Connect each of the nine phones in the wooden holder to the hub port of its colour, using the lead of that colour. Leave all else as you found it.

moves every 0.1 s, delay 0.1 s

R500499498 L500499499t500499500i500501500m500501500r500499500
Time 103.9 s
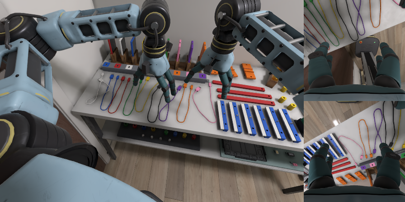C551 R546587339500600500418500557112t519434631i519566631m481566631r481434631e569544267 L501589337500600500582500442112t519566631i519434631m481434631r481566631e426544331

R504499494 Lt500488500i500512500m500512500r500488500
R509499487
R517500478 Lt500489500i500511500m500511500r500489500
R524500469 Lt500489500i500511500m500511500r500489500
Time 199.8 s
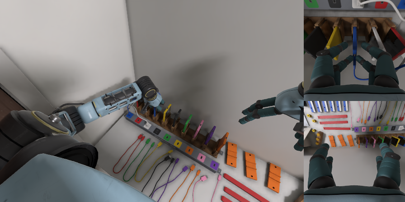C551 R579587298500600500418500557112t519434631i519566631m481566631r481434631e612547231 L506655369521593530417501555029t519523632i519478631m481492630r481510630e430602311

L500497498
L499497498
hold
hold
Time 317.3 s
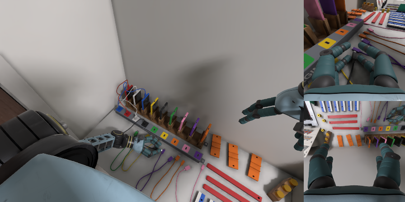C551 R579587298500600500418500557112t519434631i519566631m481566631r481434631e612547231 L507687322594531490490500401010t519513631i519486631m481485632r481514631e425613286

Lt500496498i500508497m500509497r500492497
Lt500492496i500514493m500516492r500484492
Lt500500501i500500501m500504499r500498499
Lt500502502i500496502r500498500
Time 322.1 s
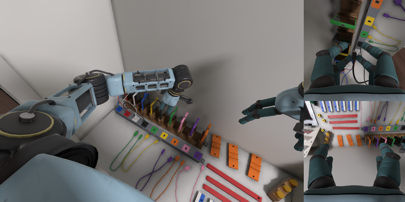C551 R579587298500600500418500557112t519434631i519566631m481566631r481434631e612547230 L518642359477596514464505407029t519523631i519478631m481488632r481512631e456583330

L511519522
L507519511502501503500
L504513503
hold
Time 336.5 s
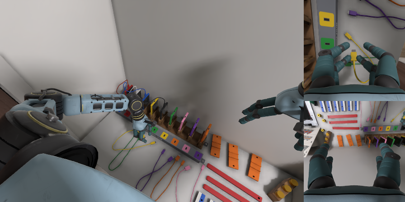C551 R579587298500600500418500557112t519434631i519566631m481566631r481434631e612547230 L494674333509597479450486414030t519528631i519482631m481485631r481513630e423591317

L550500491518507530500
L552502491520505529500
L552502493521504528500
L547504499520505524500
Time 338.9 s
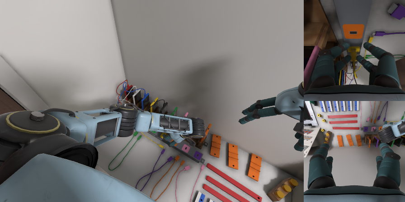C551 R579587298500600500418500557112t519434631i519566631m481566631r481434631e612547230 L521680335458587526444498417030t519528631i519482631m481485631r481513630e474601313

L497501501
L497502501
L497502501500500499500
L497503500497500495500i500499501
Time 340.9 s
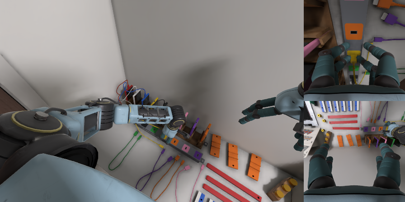C551 R579587298500600500418500557112t519434631i519566631m481566631r481434631e612547231 L521682337492600505445500417029t519528631i519483631m481485630r481512630e455601318

L499499499i500500501
L499498499i500498500
Li500499498
hold
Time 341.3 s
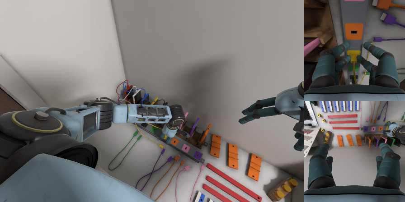C551 R579587298500600500418500557112t519434631i519566631m481566631r481434631e612547230 L521681336493600503445499417030t519528631i519482632m481485630r481513630e454601318

Li500500499
hold
Lm500495500r500506500
Lm500493500r500506499
Lm500493499
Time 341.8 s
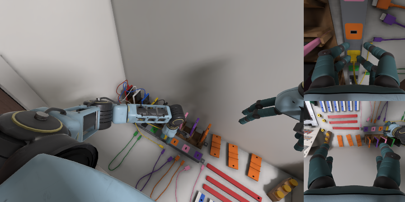C551 R579587298500600500418500557112t519434631i519566631m481566631r481434631e612547230 L521681336493600503445499417030t519528631i519482631m481483630r481514630e454601318

Lm500494499r500506499
Lm500499500r500502501
Lm500501501
hold
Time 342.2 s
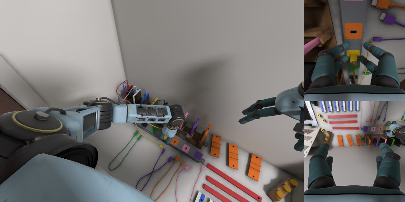C551 R579587298500600500418500557112t519434631i519566631m481566631r481434631e612547230 L521681336493600503445499417030t519528631i519482631m481478631r481519630e454601318

Lr500499501
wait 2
L500491497t500495500i500499500m500502500
L499481495499500498500
L496472491495499492500t500495500m500502500
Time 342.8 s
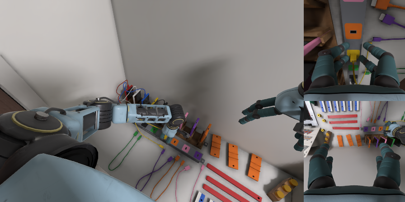C551 R579587298500600500418500557112t519434631i519566631m481566631r481434631e612547230 L521679335494600503445499417027t519525631i519482631m481480631r481519631e452600318

L492469487491498486500t500495500
L488475484487496481500t500499500i500502500m500502500r500498500
L485482484485496477500t500494498i500510497m500510497r500490497
L483489484484495474500t500498499i500503499m500503499r500497499
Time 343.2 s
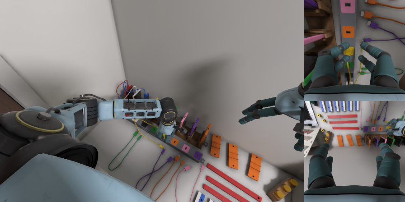C551 R579587298500600500418500557112t519434631i519566631m481566631r481434631e612547230 L518670330514598490448499415021t519521631i519483631m481483630r481516631e437598318

L483493485484494473500t500493498i500508497m500509497r500492497
L484497487485493473500t500500502i500494502m500495502r500506502
L485500490486491473500i500494502m500495502r500506502
L486505493487489473500t500503501
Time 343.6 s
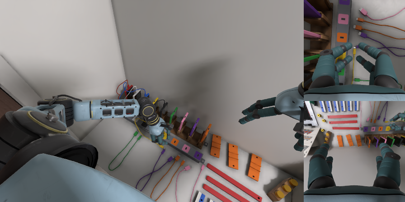C551 R579587298500600500418500557112t519434631i519566631m481566631r481434631e612547230 L513668325546585475454499411017t519518631i519484630m481484630r481516630e421594313

L487510496489486474500t500501500
L489515500491484474500
L491519502492482475500
L493522503494481476500
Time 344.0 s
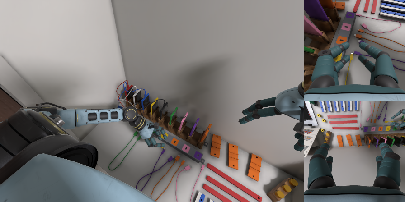C551 R579587298500600500418500557112t519434631i519566631m481566631r481434631e612547230 L510672325574563476470499405021t519519631i519481631m481481631r481519631e414597304

L494524502496481476500
L495524502497482479500
L497521501498484482500
L499516500499488486500
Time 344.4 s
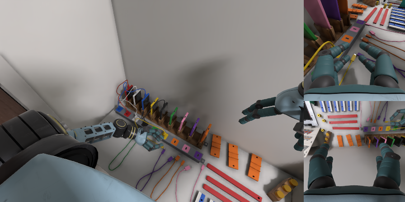C551 R579587298500600500418500557112t519434631i519566631m481566631r481434631e612547231 L509679327591540492491499400022t519519631i519481631m481481631r481519631e418608288

L500511499500491490500
L500507499
hold
hold
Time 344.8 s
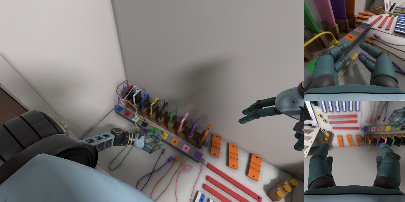C551 R579587298500600500418500557112t519434631i519566631m481566631r481434631e612547231 L509682327595531499499499400022t519519631i519481631m481481631r481519631e423612283

hold
hold
hold
L503500499501499499500
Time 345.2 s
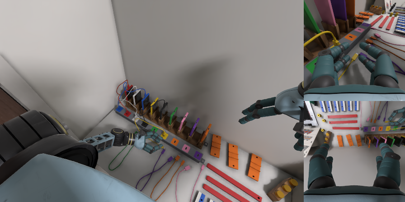C551 R579587298500600500418500557112t519434631i519566631m481566631r481434631e612547231 L509683327595531499499499400022t519519631i519481631m481481631r481519631e423612283

L506501499
L508503499501498499500
L509505499500498500500
L507508499
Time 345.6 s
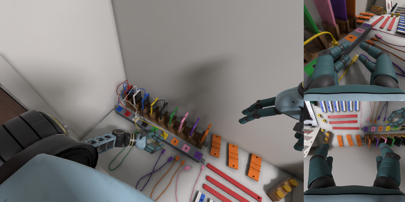C551 R579587298500600500418500557112t519434631i519566631m481566631r481434631e612547231 L511684327595530501501500400022t519519631i519481631m481481631r481519631e425614283

L504509499
L501508499
L500506499
L499503499501502500500
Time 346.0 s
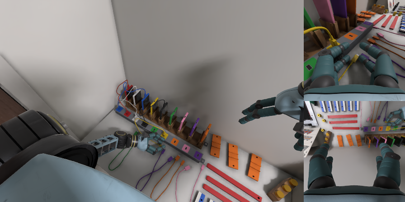C551 R579587298500600500418500557112t519434631i519566631m481566631r481434631e612547231 L512687327595531501502499400022t519519631i519481631m481481631r481519631e428615283

L498501498501505500500
L496500497500509500500
L495500496500511500500
L495499495500513500500
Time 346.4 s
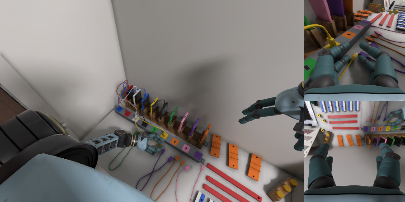C551 R579587298500600500418500557112t519434631i519566631m481566631r481434631e612547231 L511687326595530493493500400022t519519631i519481631m481481631r481519631e430615286

L495499494500515500500
L496499495500514500500
L496500495500512500500
L497500496500509500500
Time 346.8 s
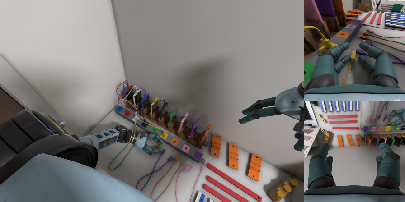C551 R579587298500600500418500557112t519434631i519566631m481566631r481434631e612547230 L510687324593530478477500403022t519519631i519481631m481481631r481519631e432614292

L498499497500506500500
L500499499500504500500
L501500501
L501500501
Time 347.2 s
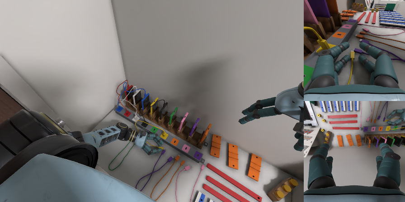C551 R579587298500600500418500557112t519434631i519566631m481566631r481434631e612547231 L509687324591530472471500404022t519519631i519481631m481481631r481519631e435614294

L501500501
Lr500499500
hold
hold
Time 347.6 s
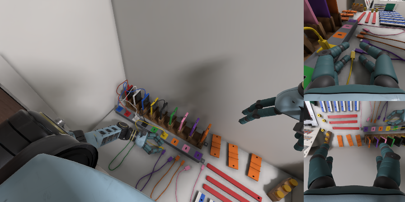C551 R579587298500600500418500557112t519434631i519566631m481566631r481434631e612547231 L510687324591530472471500404022t519519631i519481631m481481631r481519631e435614295

L500497499t500499499i500502499m500502499r500497499
L501495499500499500500t500496499i500507498m500507498r500493498
L502495499500497500500t500493498i500511497m500510497r500489497
L502496499500495500500t500493498i500511496m500511496r500489496e490499495
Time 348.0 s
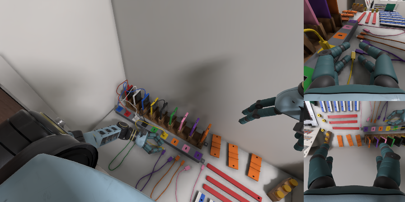C551 R579587298500600500418500557112t519434631i519566631m481566631r481434631e612547230 L510686324591530473472500404013t519516630i519486630m481486630r481514630e434613294

L502497499500493500500t500502501i500496501m500496501r500504501e490499493
L503498499500492500500m500493502r500508502
L502501499500493500500m500491503r500510503
L502502500500494500500m500496502r500505502
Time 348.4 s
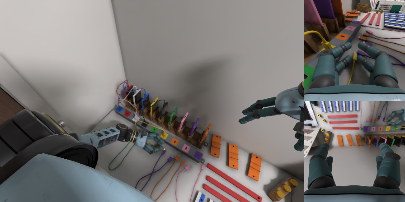C551 R579587298500600500418500557112t519434631i519566631m481566631r481434631e612547231 L511686325593531481480500402017t519517631i519484630m481483631r481517631e431613291

L501503500r500501500
L501503500
L500503499501499500500
hold
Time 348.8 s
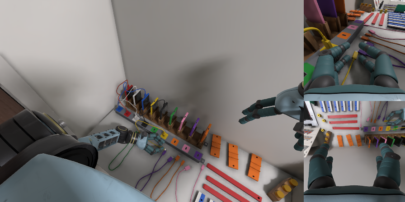C551 R579587298500600500418500557112t519434631i519566631m481566631r481434631e612547231 L511687325594530484484500401018t519517631i519482631m481482632r481518631e431614290

hold
L500500499500500500500m500501499
hold
hold
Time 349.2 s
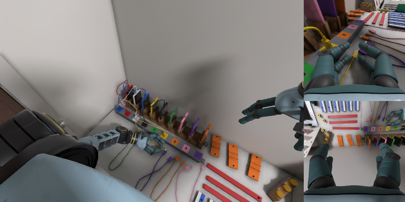C551 R579587298500600500418500557112t519434631i519566631m481566631r481434631e612547231 L511687325594530485484500401018t519517631i519482631m481482631r481518631e431614290

hold
L500499499t500502500i500498500m500499499r500501500
L500497498m500499500r500502501
L501495498500499500500
L503495498500497499500
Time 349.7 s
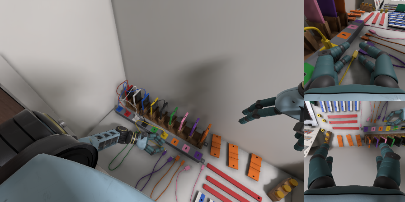C551 R579587298500600500418500557112t519434631i519566631m481566631r481434631e612547231 L511687325594531485484500401022t519519631i519481631m481482631r481519631e430614289

L505496497500495500500
L506499497500494500500
L505501497500494500500r500500499
L503504498
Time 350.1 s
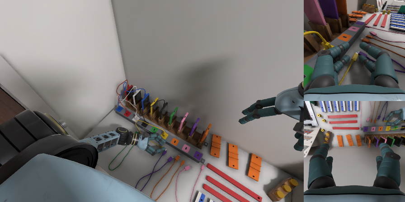C551 R579587298500600500418500557112t519434631i519566631m481566631r481434631e612547231 L513686324595531490490500401022t519519631i519481631m481481631r481520632e429614286

L502504499
hold
hold
hold
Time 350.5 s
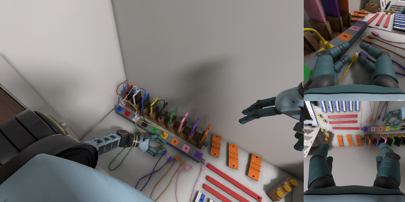C551 R579587298500600500418500557112t519434631i519566631m481566631r481434631e612547231 L514687324595530492492500400022t519519631i519481631m481481631r481519631e430615286

L499500499t500495500i500504500m500504500r500496500
hold
Lt500495500i500504500m500505500
Lt500495500i500504500m500505500r500496500
Li500504500m500505500r500496500
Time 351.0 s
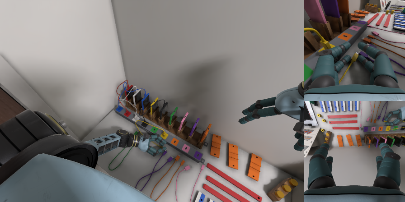C551 R579587298500600500418500557112t519434631i519566631m481566631r481434631e612547231 L514687324595530492492500400014t519514631i519484631m481484631r481516631e430615286

Li500504500m500505500r500496500
Lt500499499i500502499m500504498r500498499
Lt500499499i500502499m500504498r500498499
Lt500512500i500492500m500513495r500487495
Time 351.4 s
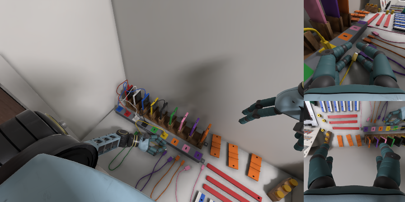C551 R579587298500600500418500557112t519434631i519566631m481566631r481434631e612547231 L514687325595530492492500400007t519511631i519488630m481486631r481515631e430615286

Lt500512501m500513495
Li500491501
Li500494501m500512495
hold
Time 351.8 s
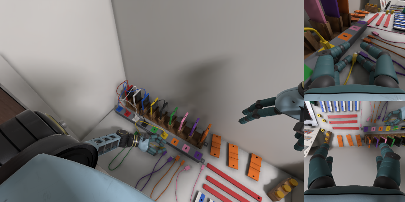C551 R579587298500600500418500557112t519434631i519566631m481566631r481434631e612547231 L514687324595530492492500400025t519522631i519480631m481488631r481513631e430615286

hold
hold
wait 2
L496500499500503500500
L491500499500507500500
